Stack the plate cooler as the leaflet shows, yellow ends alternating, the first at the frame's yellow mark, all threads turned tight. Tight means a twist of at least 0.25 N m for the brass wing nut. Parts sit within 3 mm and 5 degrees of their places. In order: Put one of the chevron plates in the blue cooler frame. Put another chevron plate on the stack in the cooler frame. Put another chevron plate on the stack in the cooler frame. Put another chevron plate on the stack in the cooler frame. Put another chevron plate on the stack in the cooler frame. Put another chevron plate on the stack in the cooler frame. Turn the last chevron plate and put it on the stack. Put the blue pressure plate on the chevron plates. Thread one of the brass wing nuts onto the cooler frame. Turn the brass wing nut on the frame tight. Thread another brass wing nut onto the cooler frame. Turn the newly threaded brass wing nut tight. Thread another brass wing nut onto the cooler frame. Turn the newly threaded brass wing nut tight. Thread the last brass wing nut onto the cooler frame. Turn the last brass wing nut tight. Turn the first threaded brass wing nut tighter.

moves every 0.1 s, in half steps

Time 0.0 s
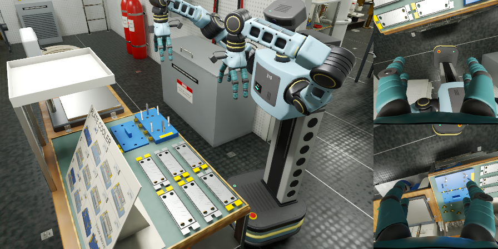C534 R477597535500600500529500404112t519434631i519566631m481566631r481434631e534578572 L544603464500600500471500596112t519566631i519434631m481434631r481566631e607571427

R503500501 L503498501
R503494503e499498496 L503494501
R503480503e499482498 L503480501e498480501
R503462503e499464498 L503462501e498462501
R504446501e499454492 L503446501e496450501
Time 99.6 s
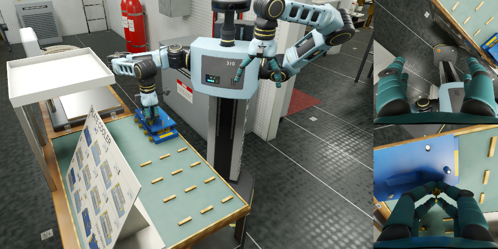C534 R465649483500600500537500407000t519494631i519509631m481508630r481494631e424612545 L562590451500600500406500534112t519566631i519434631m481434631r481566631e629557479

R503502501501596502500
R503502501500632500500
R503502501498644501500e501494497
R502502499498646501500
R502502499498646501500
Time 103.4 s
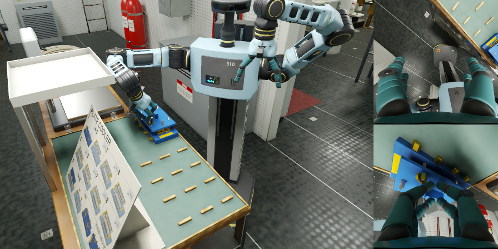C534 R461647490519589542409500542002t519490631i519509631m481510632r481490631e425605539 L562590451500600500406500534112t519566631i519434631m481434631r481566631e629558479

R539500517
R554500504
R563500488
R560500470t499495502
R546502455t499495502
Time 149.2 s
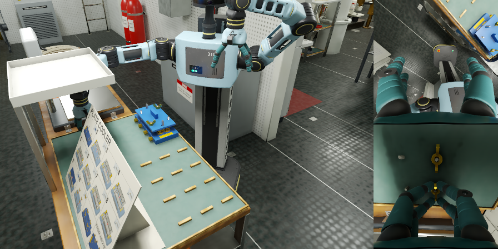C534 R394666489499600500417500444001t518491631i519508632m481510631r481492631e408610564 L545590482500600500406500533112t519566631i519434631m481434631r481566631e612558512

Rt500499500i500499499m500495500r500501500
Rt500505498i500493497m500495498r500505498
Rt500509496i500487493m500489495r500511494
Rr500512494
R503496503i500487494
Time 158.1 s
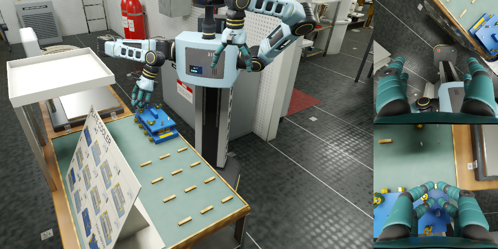C534 R448647512459589480456500590003t519490631i519509631m481510632r481493630e408598568 L545590482500600500406500533112t519566631i519434631m481434631r481566631e612558512

R548502459r500501500e528484432
R536502444r500498501
R516500438r500496502
R496500442r500494502
R476498457
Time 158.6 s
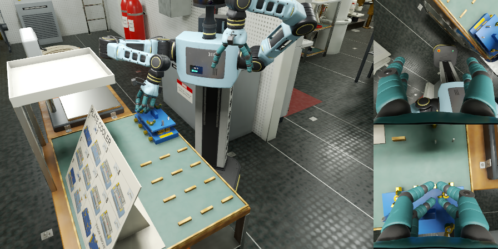C534 R453648501459589481456498590003t519490631i519509631m481512632r481492631e413596556 L545590482500600500406500533112t519566631i519434631m481434631r481566631e612558512

R460498475
R451500497m500497499r500499500
R447500519m500499500
R453500543
R462500557m500504502
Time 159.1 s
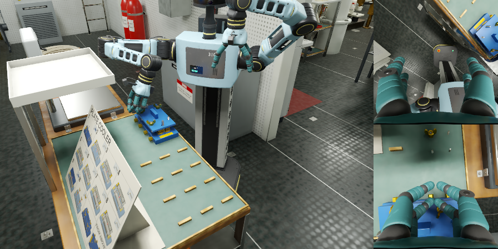C534 R444647502459589480456500590003t519490631i519509631m481503629r481489631e410598563 L545590482500600500406500533112t519566631i519434631m481434631r481566631e612558512

R479502566m500507503r500501500
R498502564m500507503
R521500550
R536500534m500501500
R549500514m500499499r500505498
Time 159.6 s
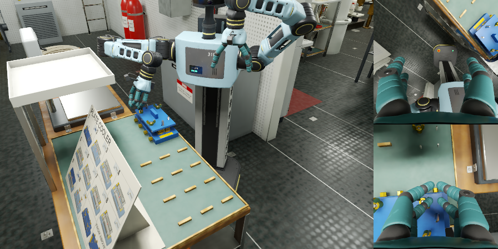C534 R445647512459589480456500590003t519490631i519509631m481511632r481487632e407599570 L545590482500600500406500533112t519566631i519434631m481434631r481566631e612558512

R554502493r500506498e521484443
R553502470e526482432
R543500450
R524500439r500496501
R505500437r500495502
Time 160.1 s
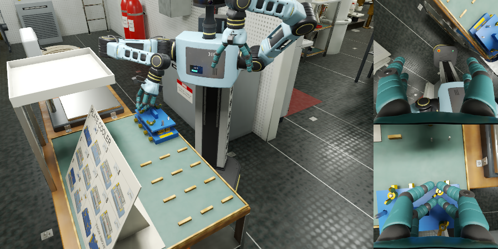C534 R453648504459589481456499590003t519490631i519509631m481510631r481494630e412596558 L545590482500600500406500533112t519566631i519434631m481434631r481566631e612558512

R485500448r500494502
R468500466m500499500r500497501
R454500488
R447500511m500498500
R450500533
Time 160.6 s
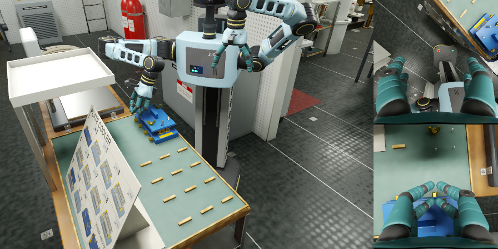C534 R446648499459589481456499590003t519490631i519509631m481505629r481490631e411597559 L545590482500600500406500533112t519566631i519434631m481434631r481566631e612558512

R458500552
R472500564m500506502
R488502567m500508503r500501500
R510500558m500506502
R531500543m500502501
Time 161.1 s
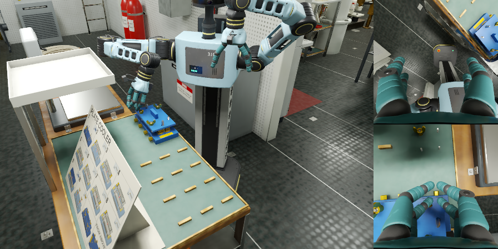C534 R442648511459589480456500590003t519490631i519509631m481511632r481486632e407599571 L545590482500600500406500533112t519566631i519434631m481434631r481566631e612558512

R545500521m500499500r500504499
R553500502r500505498e517484450
R554502478r500504499e525482435
R549502457
R531502441
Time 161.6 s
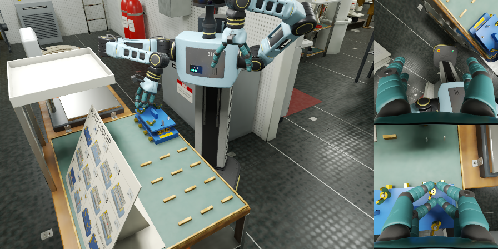C534 R452648508459589481456499590003t519490631i519509631m481510632r481496629e410597562 L545590482500600500406500533112t519566631i519434631m481434631r481566631e612558512

R515500436r500495502
R491500448r500494502
R476498464
R467498483
R465500497m500497498r500499500
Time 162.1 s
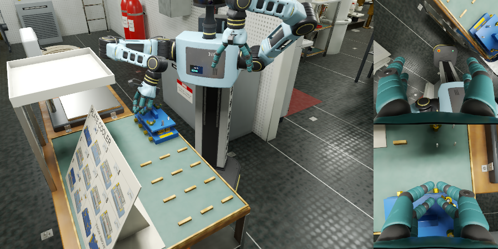C534 R450648499459589481456499590003t519490631i519509631m481508631r481490631e413597556 L545590482500600500406500533112t519566631i519434631m481434631r481566631e612558512

hold
R487500506
Rm500503501
Rm500505502
Rm500506503r500501500
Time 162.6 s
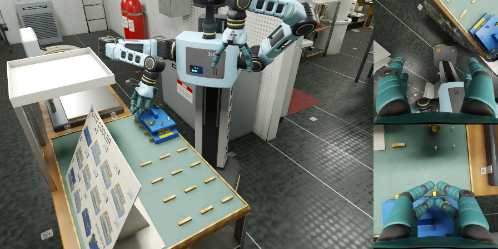C534 R448648499459589480456499590003t519490631i519509631m481505629r481490631e412597559 L545590482500600500406500533112t519566631i519434631m481434631r481566631e612558512

hold
R499496503m500507503
R503488501m500508503
R505480503m500508503
R505476503m500508503
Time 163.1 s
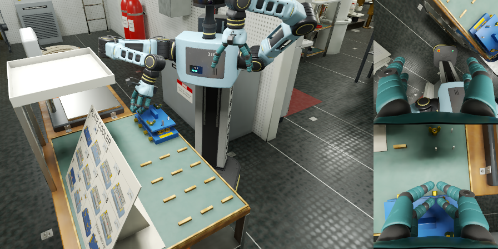C534 R448646499459589480456499590003t519490631i519509631m481510631r481491631e412597558 L545590482500600500406500533112t519566631i519434631m481434631r481566631e612558512

R502478508503480495500
R502484512510442486500m500502501
R502492518517408482500m500497499
R500496521523390480500m500496498
R500500521525386481500m500496498e479514570
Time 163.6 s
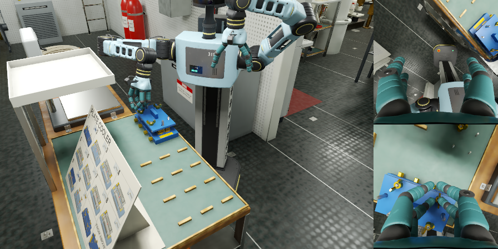C534 R449644501477594474422498562003t519490631i519509631m481512632r481491631e408598569 L545590482500600500406500533112t519566631i519434631m481434631r481566631e612558512

R502502518529384484500
R503502516530384490500
R505504515532384496500
R506506517532382502500
R507510516530382507500
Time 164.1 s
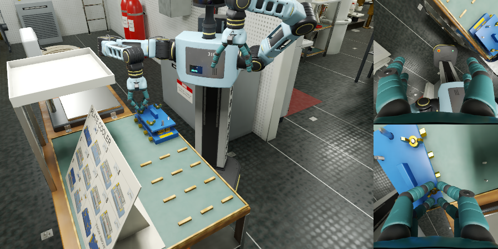C534 R450645505501600492404499472003t519490631i519509631m481510631r481491631e406600573 L545590482500600500406500533112t519566631i519434631m481434631r481566631e612558512

R507518515524404509500
R506524511515442506500
R502524506
R501520504
R501512502500498500500
